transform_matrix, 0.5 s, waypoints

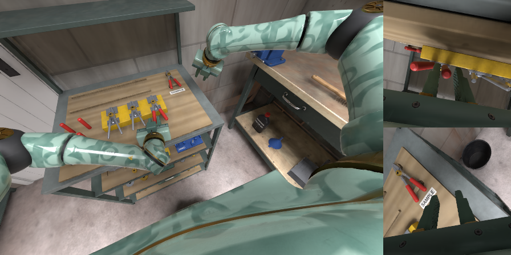R 630 -255 125, 50 3 -87, -52 -79 -33, 29. L 512 4 53, 93 -11 -34, 12 99 -1, 24. Base. Camera 156 -26 482, 52 -20 -83, -36 -93 0
right matrix: 0.697 -0.515 0.498 0.630 -0.609 -0.793 0.032 -0.255 0.378 -0.326 -0.866 0.125; gripper: 0.029
left matrix: -0.339 0.119 0.933 0.512 0.035 0.993 -0.114 0.004 -0.940 -0.006 -0.341 0.053; gripper: 0.024
base: 0.000 0.000 0.000

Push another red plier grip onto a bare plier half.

right matrix: 0.697 -0.515 0.498 0.630 -0.609 -0.793 0.032 -0.254 0.378 -0.326 -0.867 0.125
left matrix: -0.367 0.097 0.925 0.479 0.011 0.995 -0.100 0.015 -0.930 -0.027 -0.366 0.101; gripper: 0.034
